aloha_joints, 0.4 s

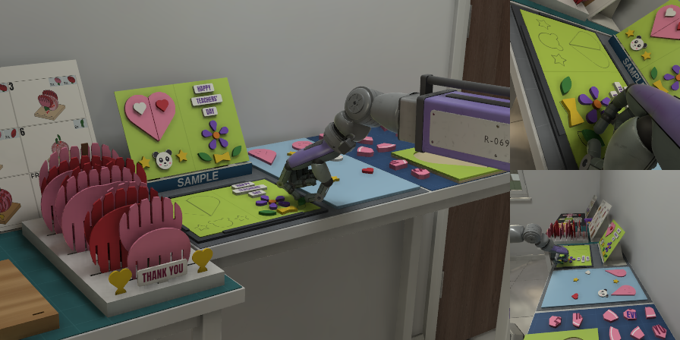R joints 10 87 25 20 -55 -35, 649 -39 7, 0 -1 -100, 95 32 0, 0, tips 17 36 104, 19 59 104, 7 33 74, -8 29 67, -17 31 59. Torso joints 546. Base. Camera -221 1232 601, 58 -75 -33, -78 -62 2
[0.173, 1.514, 0.025, 0.352, -0.954, -0.618, 0.00, 0.017, 0.036, 0.104, 0.019, 0.059, 0.104, 0.007, 0.033, 0.074, -0.008, 0.029, 0.067, -0.017, 0.031, 0.059, 0.546, 0.000, 0.000, 0.000]

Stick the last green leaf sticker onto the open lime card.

[0.175, 1.491, 0.027, 0.366, -0.938, -0.634, 0.01, 0.017, 0.040, 0.102, 0.019, 0.056, 0.102, 0.007, 0.033, 0.074, -0.008, 0.029, 0.066, -0.016, 0.031, 0.061, 0.546, 0.000, 0.000, 0.000]
